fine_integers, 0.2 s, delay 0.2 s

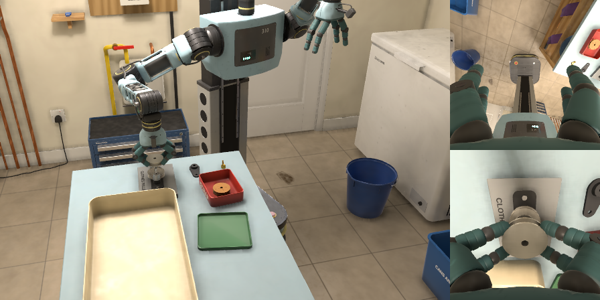R 297 -540 71, 0 0 -100, 38 92 0, 35, tips 19 -25 112, 19 26 112, -19 25 112, -19 -26 112. L 475 2 421, 0 0 -100, 0 -100 0, 112, tips 19 66 131, 19 -66 131, -19 -66 131, -19 66 131. Base. Camera 1440 -1035 859, -71 48 -52, 56 83 0
29657,-53952,7080,-6135,-30804,36,3451,1860,-2520,11152,1857,2551,11220,-1857,2502,11234,-1857,-2577,11219,47460,208,42093,-31393,-8,28,11170,1855,6610,13104,1857,-6607,13105,-1857,-6607,13104,-1857,6614,13101,0,0,0

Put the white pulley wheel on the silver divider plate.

29668,-53952,6534,-5997,-30824,20,1960,1860,-1920,10952,1857,1351,10721,-1857,1371,10741,-1857,-1248,10597,47460,209,42086,-31401,-8,48,11170,1855,6610,13104,1857,-6607,13105,-1857,-6607,13105,-1857,6614,13101,-1,-2,0
